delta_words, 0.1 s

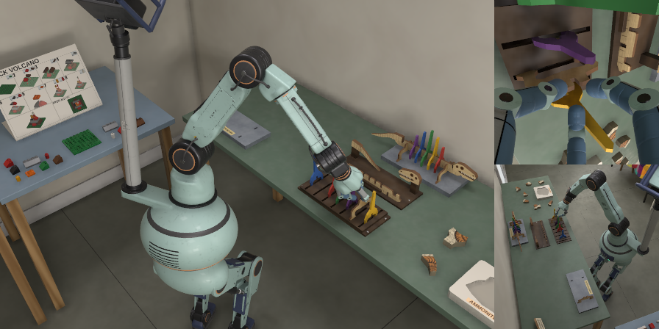R 304 1196 1273, 45 86 25, 89 -46 2, 22, tips 0 -19 146, 17 10 147, -17 10 147. Base. Camera 1282, -3 64 77, 100 5 0

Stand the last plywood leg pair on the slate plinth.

R down 1 close 1t500500500i499500500m501500500 B500500500
